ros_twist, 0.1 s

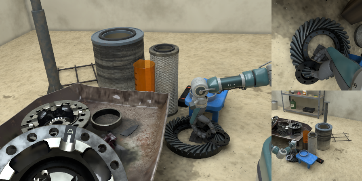R 361 -386 54, -66 17 -73, 71 -19 -68, 37, tips 15 21 125, 23 73 126, 6 73 126, -10 40 66, -22 39 60. Camera 380 626 825, 25 -84 -48, -96 -26 -6

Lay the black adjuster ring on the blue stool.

twist: {linear: {x: 0.000, y: 0.000, z: 0.000}, angular: {x: 0.08, y: 0.42, z: 0.00}}
gripper: {position: 0.037}
thumb: {thumb_x: 0.000, thumb_y: 0.000, thumb_z: 0.000}
index: {index_x: 0.000, index_y: 0.000, index_z: 0.000}
middle: {middle_x: 0.000, middle_y: 0.000, middle_z: 0.000}
ring: {ring_x: 0.000, ring_y: 0.000, ring_z: 0.000}
little: {little_x: 0.000, little_y: 0.000, little_z: 0.000}
